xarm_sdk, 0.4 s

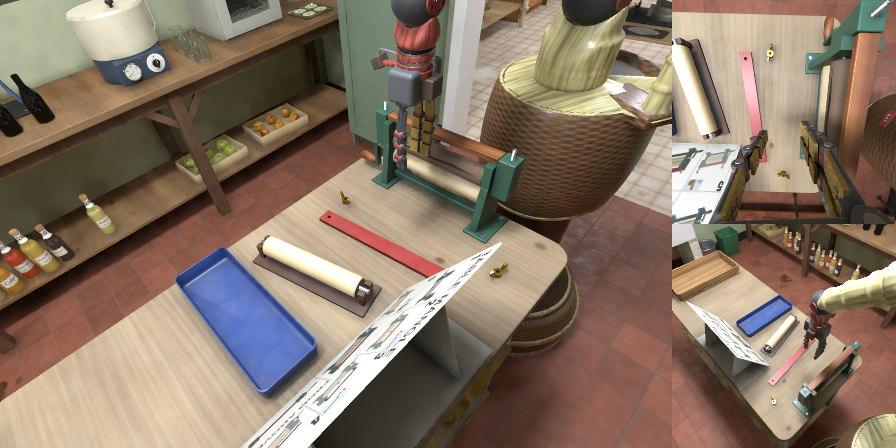R 495 162 211, 1 0 -100, -83 -56 -1, 52. Base. Camera 731 748 659, -7 -70 -71, -97 22 -12
arm.set_servo_cartesian([495.2, 161.5, 211.3, -179.5, 0.0, -55.8])
arm.set_gripper_position(338)
base.move(0.0, 0.0, 0.0)

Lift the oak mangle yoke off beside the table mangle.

arm.set_servo_cartesian([418.0, 111.6, 258.0, -180.3, 0.3, -59.5])
base.move(0.1, 0.0, 0.0)
